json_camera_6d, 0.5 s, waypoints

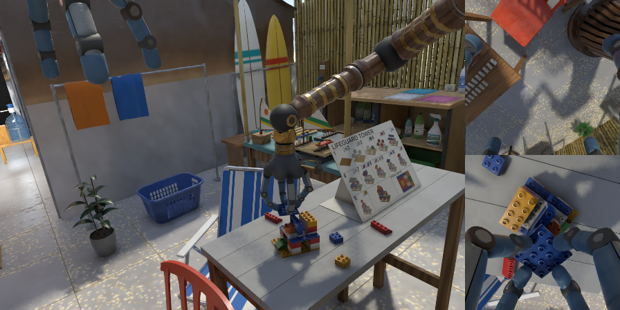R 172 158 1012, 9 94 34, -99 11 -4, 45, tips 0 -32 177, 33 -1 178, 0 33 177, -35 -1 178. L -198 -105 381, 10 94 33, 77 -28 57, 195, tips 0 110 179, 110 0 179, 0 -110 179, -110 0 179. Base. Camera 642, -10 -94 -33
{"right": {"position": [0.172, 0.158, 1.012], "rotation": [0.077, 0.335, -0.939, -0.993, 0.106, -0.044], "gripper": 0.045, "thumb": [0.000, -0.032, 0.177], "index": [0.033, -0.001, 0.178], "middle": [0.000, 0.033, 0.177], "ring": [-0.035, -0.001, 0.178]}, "left": {"position": [-0.198, -0.105, 0.381], "rotation": [-0.627, -0.203, 0.753, 0.773, -0.283, 0.568], "gripper": 0.195, "thumb": [0.000, 0.110, 0.179], "index": [0.110, 0.000, 0.179], "middle": [0.000, -0.110, 0.179], "ring": [-0.110, 0.000, 0.179]}, "base": [0.000, 0.000, 0.000]}

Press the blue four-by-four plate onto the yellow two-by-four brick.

{"right": {"position": [0.223, 0.167, 1.002], "rotation": [0.240, 0.301, -0.923, -0.966, 0.167, -0.197], "gripper": 0.030, "thumb": [0.000, -0.029, 0.176], "index": [0.025, 0.000, 0.175], "middle": [0.000, 0.026, 0.174], "ring": [-0.027, 0.000, 0.175]}, "left": {"position": [-0.199, -0.105, 0.381], "rotation": [-0.626, -0.203, 0.753, 0.773, -0.283, 0.567], "gripper": 0.195, "thumb": [0.000, 0.110, 0.179], "index": [0.110, 0.000, 0.179], "middle": [0.000, -0.110, 0.179], "ring": [-0.110, 0.000, 0.179]}, "base": [0.000, 0.000, 0.000]}
